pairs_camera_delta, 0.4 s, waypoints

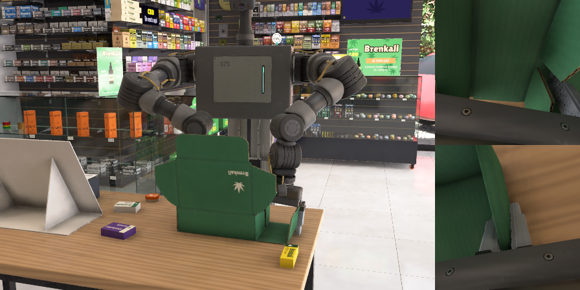R -91 212 1412, -15 96 -25, -93 -6 36, 9. L 173 232 1349, -7 97 21, -92 -14 36, 110. Base. Camera 494, -1 -98 -18

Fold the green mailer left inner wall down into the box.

R: position x=-4 y=+5 z=-5 rotation rx=-2.8 ry=-0.7 rz=+1.0 grip=-9 | L: position x=-1 y=+3 z=-3 rotation rx=+0.3 ry=+0.0 rz=+0.0 | base forward=+0 left=+0 turn_left=+0.0
